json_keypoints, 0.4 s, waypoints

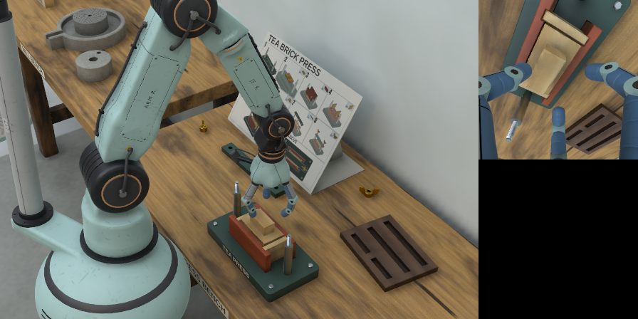R 276 -192 946, -3 1 -100, 91 -40 -4, 67, tips 0 -42 147, 35 21 146, -36 21 147. Base. Camera -746 -792 2060, 64 43 -63, 55 -84 -1
{"arm": {"points": [280.0, -194.2, 1066.0, 236.0, -174.8, 947.8, 315.7, -210.1, 944.5], "thumb": [0.0, -41.6, 146.8], "index": [35.5, 21.3, 146.1], "middle": [-35.9, 21.4, 146.6]}, "base": [0.0, 0.0, 0.000]}

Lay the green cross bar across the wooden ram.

{"arm": {"points": [346.2, -172.1, 1071.9, 330.3, -166.2, 945.3, 408.8, -199.9, 964.2], "thumb": [0.0, -41.6, 146.9], "index": [35.9, 21.4, 146.2], "middle": [-36.0, 21.3, 146.7]}, "base": [-0.1, 0.0, 0.000]}
